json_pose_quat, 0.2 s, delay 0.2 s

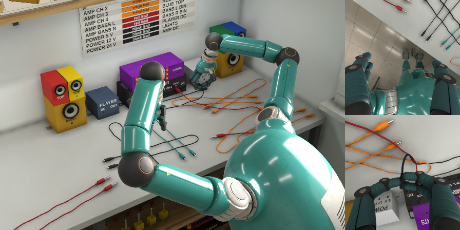R 478 -462 80, 22 -1 -98, 62 77 13, 4, tips 0 -12 129, 12 9 131, -12 10 131. L 372 167 258, 0 0 -100, 0 -100 0, 126, tips 0 75 145, 12 -74 147, -12 -74 147. Base. Camera -244 1319 1231, 36 -75 -56, -90 -44 2
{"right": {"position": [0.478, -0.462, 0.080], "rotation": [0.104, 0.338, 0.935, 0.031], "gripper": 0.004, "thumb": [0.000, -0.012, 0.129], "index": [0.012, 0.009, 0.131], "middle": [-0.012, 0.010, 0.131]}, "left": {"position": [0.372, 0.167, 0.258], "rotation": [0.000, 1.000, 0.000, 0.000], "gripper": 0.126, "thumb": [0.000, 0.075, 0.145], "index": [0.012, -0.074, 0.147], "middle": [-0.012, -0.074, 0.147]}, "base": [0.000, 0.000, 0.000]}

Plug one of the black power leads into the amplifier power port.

{"right": {"position": [0.520, -0.474, 0.035], "rotation": [0.103, 0.243, 0.963, 0.053], "gripper": 0.000, "thumb": [0.000, -0.001, 0.123], "index": [0.012, 0.000, 0.126], "middle": [-0.012, 0.000, 0.126]}}
